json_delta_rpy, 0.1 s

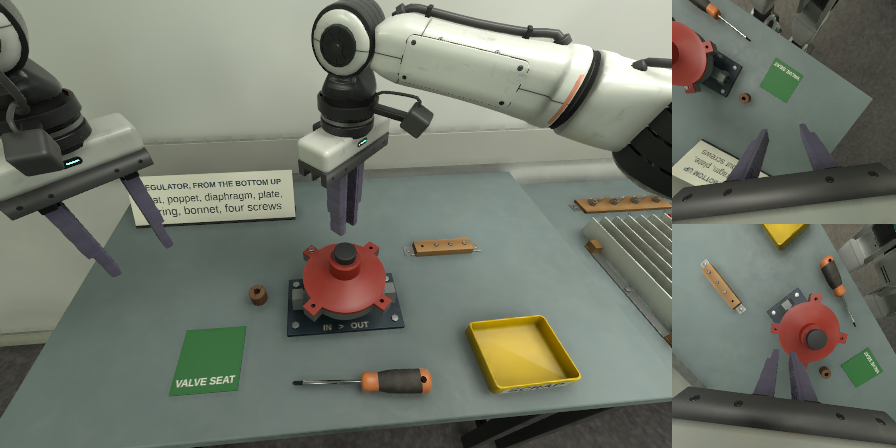R 486 -13 150, 0 0 -100, -76 65 0, 19. L 403 267 178, 0 0 -100, -70 71 0, 57. Base. Head 0 46. Camera 151 0 489, 70 0 -72, 0 -100 0

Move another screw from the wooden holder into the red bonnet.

{"right": {"position": {"x": 8.2, "y": -26.0, "z": -0.1}}}
